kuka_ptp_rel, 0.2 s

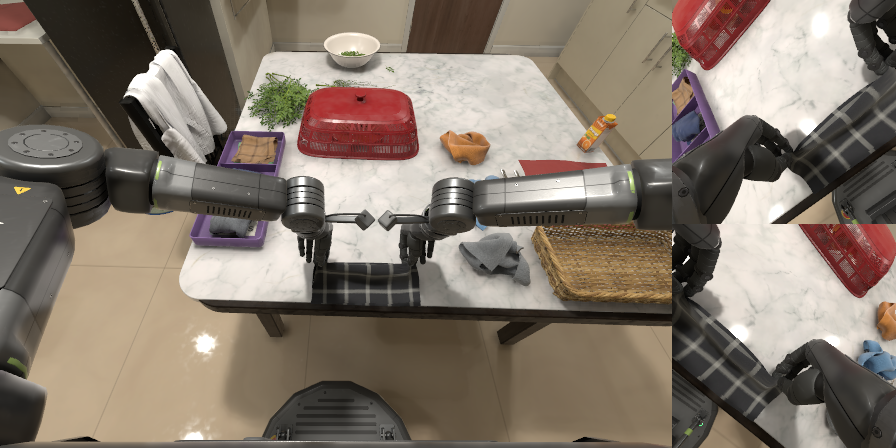R joints 91 42 -119 109 63 -56 71, 404 -168 62, -37 -5 -93, 92 12 -37, 0, tips 15 50 121, 26 55 126, 4 57 126, -13 48 122, -28 51 110. L joints 85 22 -111 100 64 -65 80, 406 34 62, -38 6 -92, -91 13 38, 0, tips 17 -48 121, 22 -60 126, 4 -52 123, -13 -51 122, -28 -53 109. Torso joints 320. Base. Head 0 52. Camera 78 -1 643, 60 0 -80, 0 -100 0

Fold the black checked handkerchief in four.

R: PTP_REL {A1 -0.89, A2 -1.74, A3 0.76, A4 -4.97, A5 2.27, A6 1.28, A7 -3.47}
L: PTP_REL {A1 -0.95, A2 -1.11, A3 0.49, A4 -4.88, A5 1.19, A6 1.33, A7 -3.64}
